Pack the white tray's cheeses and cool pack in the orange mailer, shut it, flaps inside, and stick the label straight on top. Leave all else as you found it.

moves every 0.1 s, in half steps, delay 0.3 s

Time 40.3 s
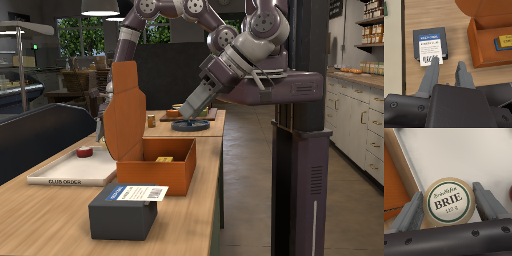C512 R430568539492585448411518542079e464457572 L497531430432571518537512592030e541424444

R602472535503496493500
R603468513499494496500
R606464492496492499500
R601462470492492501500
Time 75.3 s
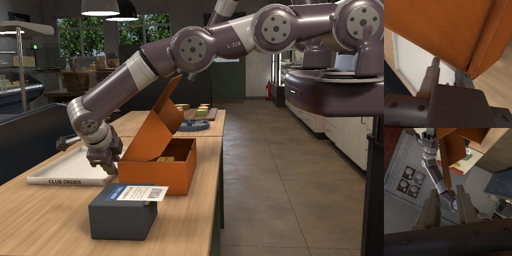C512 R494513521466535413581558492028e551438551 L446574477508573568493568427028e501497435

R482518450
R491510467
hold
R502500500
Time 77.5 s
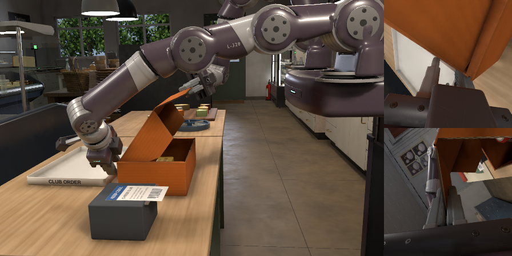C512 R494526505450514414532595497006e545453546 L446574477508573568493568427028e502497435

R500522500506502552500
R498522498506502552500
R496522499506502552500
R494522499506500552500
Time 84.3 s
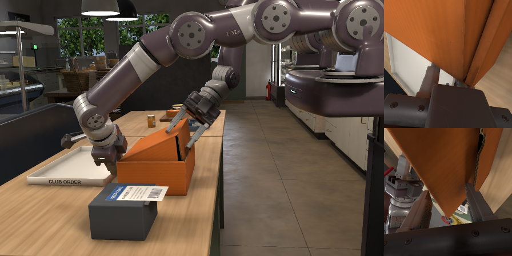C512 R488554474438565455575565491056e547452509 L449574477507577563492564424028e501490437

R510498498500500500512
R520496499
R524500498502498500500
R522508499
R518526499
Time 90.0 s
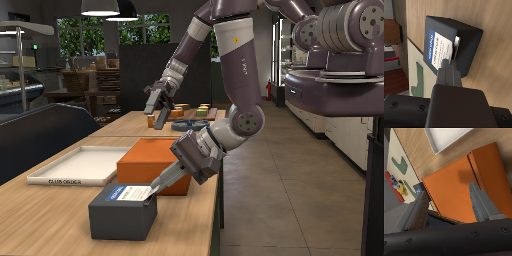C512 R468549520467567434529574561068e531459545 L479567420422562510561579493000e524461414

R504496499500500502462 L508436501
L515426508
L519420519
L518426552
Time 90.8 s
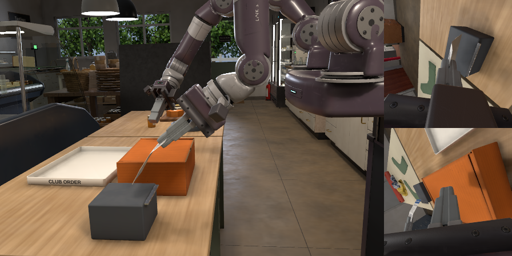C512 R468549520466567434529574561000e531459545 L483543427422562509562578493000e536439421

L495494612502500502500
R502498500 L495500612
L493504614
L493508612
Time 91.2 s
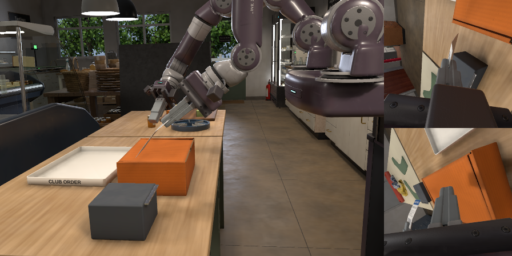C512 R468549520466567434529574561000e531459545 L483539451422562508562578492000e540434440

L493510612500500500500
L493512610
L494512604502500500500
L497506563
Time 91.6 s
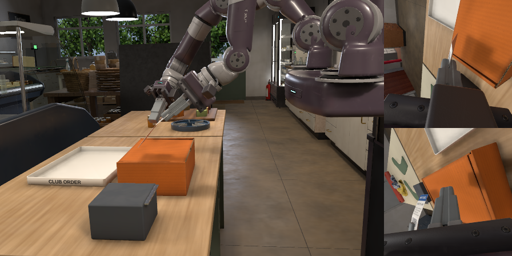C512 R468549520466567434529574561000e531459545 L481540475422562508561579493000e542437458

hold
L502498498
hold
hold
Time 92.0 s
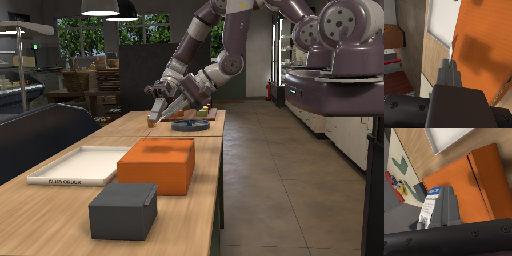C512 R468549521466567434529574561000e531459545 L480542493422562508561579493000e543441471

L500498498
L498498498
L497498496
hold
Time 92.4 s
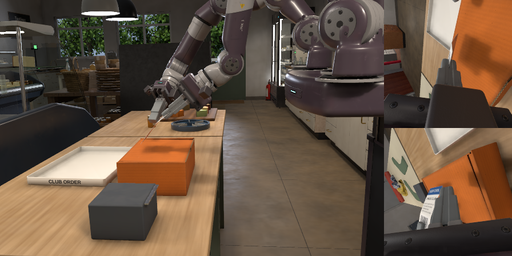C512 R468549521466567434529574561000e531459545 L480542493422562508561579493000e543441471

hold
hold
R500502486 L499518496
R498508472 L497540496
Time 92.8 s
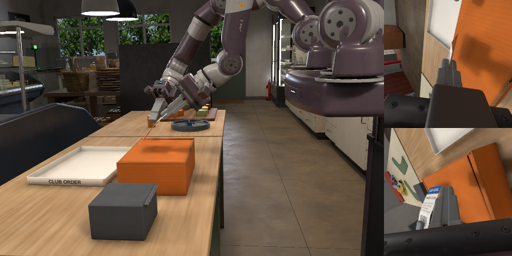C512 R468549521466567434529574561000e531459545 L479542493422562508561579493000e543441471

R497510466 L503548495
R497508468 L510546497500500500500
R499508470 L517542495
R499508468 L522538497
R497508468 L520534497
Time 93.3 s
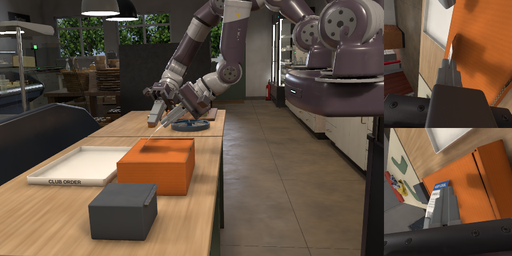C512 R467551516467567434529574561000e530459543 L479549492422562508561579493000e540447473

R497508468 L514532498
R497508468500498500500 L508528499
R498508472 L506524497
R499504482 L506514497
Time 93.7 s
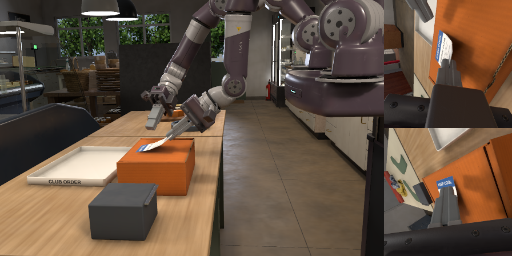C512 R466553510466567434529574561000e529461539 L482558492422562508561579493000e539454477

hold
hold
hold
R501510469
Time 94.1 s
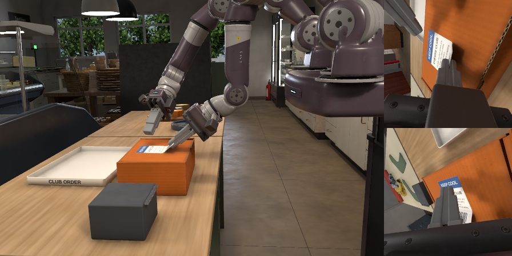C512 R465555504467567433528574561000e528462536 L483563491422562508561579493000e538459478

R501522443
R501526443
R502524459
R503522477
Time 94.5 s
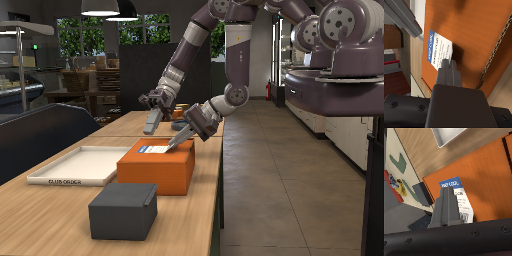C512 R465556502467567433528574561000e527463535 L484563491422562508561579493000e538459478

R503522491
R502512498
hold
hold
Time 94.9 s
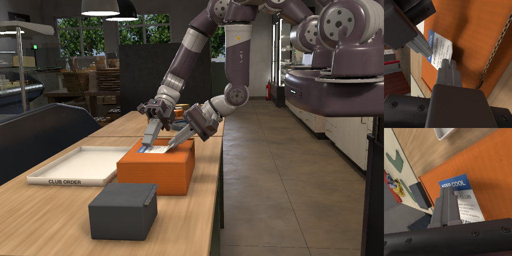C512 R465562493467567433528574561000e526467529 L484563491422562508561579493000e538459478

R502506498500502498500 L502496500500500500514
L502492500
L508486499
L518480497
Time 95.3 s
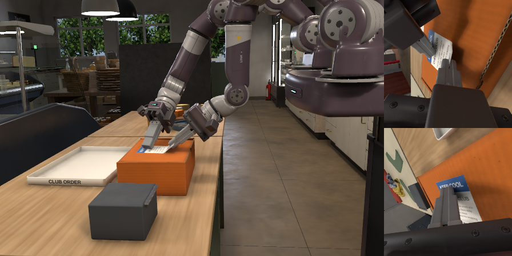C512 R465563493467566433527575561000e525469529 L484564491422562508561579493000e538459478

L526472496
L534464495
L542452494
L545446493
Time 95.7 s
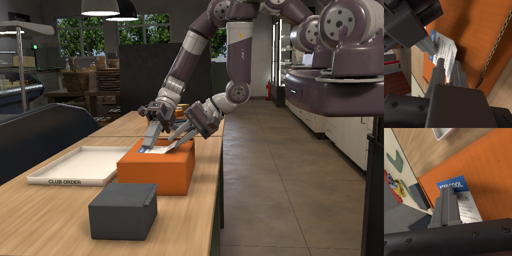C512 R465563493467566433528575560000e525469529 L485561491422562508561579493014e540457478

L550442494
L548444495
L530464495
L510488497
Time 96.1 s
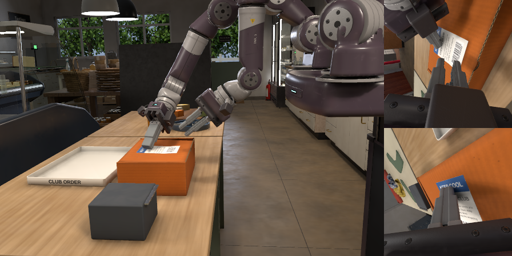C512 R465563493467566433528575560000e525469529 L494552490422562508561579493014e547447477

hold
hold
hold
hold
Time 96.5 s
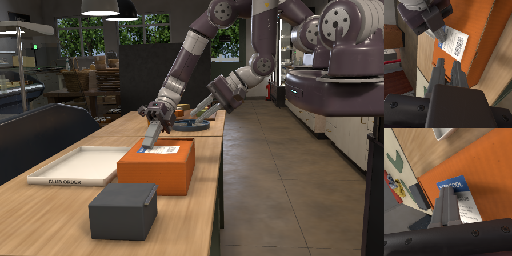C512 R465563493466566433528575560000e525469529 L500544490422562508561579493014e554440475

hold
L502500500
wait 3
R504492497
R510480498
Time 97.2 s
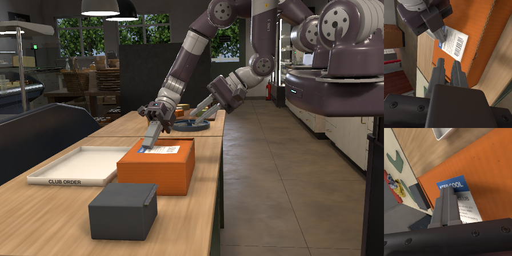C512 R465563493467566433528575560000e525469529 L500544490422562508561579493014e554440475

R530480495
R548490495
R546502495
R532510495
R516518498
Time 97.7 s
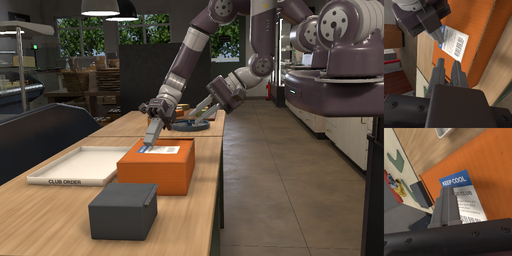C512 R468560492467567433529575560000e527465529 L500544490422562508561579493014e554440475

R504518499
R502512500
hold
hold
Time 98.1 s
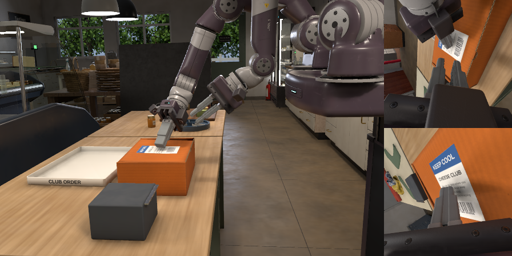C512 R475562491467567433529575560000e529465529 L500544490422562508561579493014e554440475

hold
R504492499
R508480499
R528480496
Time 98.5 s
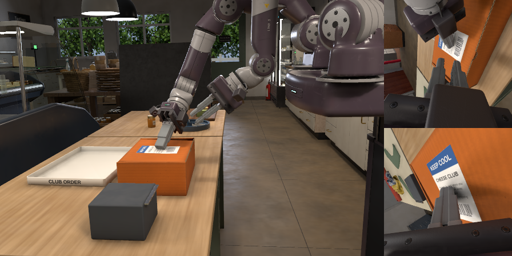C512 R475563492467566433528575560000e529466529 L500544490422562508561579493014e554440475

R550490494
R545500493
R532510495
R516518498
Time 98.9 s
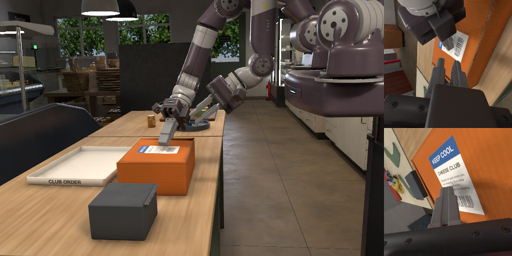C512 R478560491467567433529575560000e531462529 L500544490422562508561579493014e554440475

R506520499
R502512500
hold
hold
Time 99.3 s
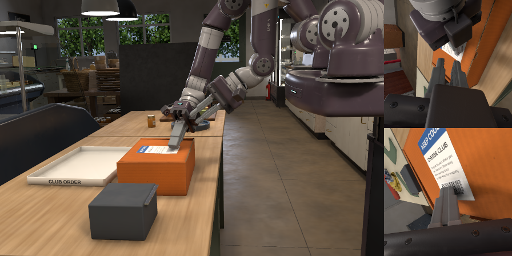C512 R484563491467567433529575560000e533462528 L500544490422562508561579493014e554440475

hold
R502488502
R503468504
R501454504
R502454502
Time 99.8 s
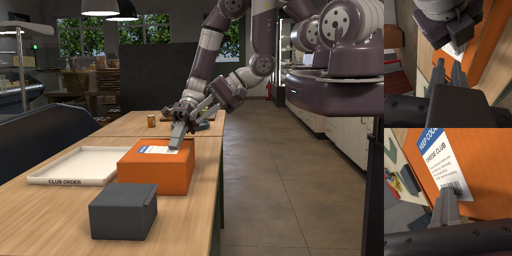C512 R484564491467566433528575560000e533463529 L500544490422562508561579493014e554440475

R502470500
hold
hold
hold
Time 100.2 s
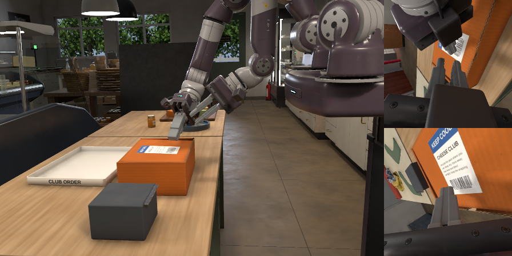C512 R484556492467567433529575560000e536456529 L500544490422562508561579493014e554440475

R512474528500498500540 L502484484500500500540
R523446559500500500540 L501472467500500500540
R525436571500500500540 L500468462500500500540
R525438571500500500533 L498468460500498500523
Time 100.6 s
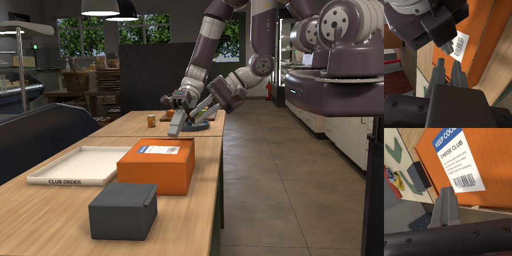C512 R484555492467567433529575560000e536455529 L500544490422562508561579493014e554440475

R525438571 L496468460
R524442565 L496470462
R516462540 L498480476
R506486513
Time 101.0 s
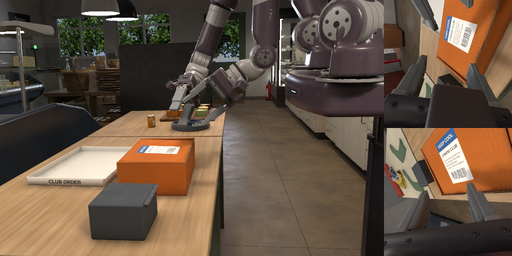C512 R489543506467567433529575560070e543445537 L500538483422562508562578493070e554434468

hold
hold
hold
hold
